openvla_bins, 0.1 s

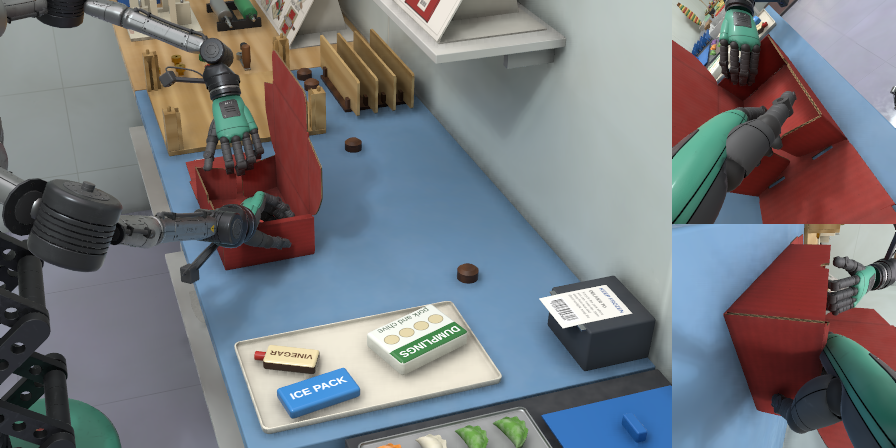R -93 28 1713, 71 36 61, -37 -55 75, 3, tips 14 38 122, 20 56 124, 4 57 125, -12 57 122, -29 58 109. L -201 -104 1903, 5 86 51, -29 -48 83, 0, tips 64 -96 80, 22 -70 100, 5 -72 105, -13 -67 100, -31 -60 86. Base. Camera 975, -1 -85 -53

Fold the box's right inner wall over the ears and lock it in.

128 128 128 128 128 128 0 126 118 132 128 134 130 127 132 130 128 130 129 127 129 129 128 128 128 128 128 128 0 128 128 128 128 128 128 128 128 128 128 128 128 128 128 128 128 128 128
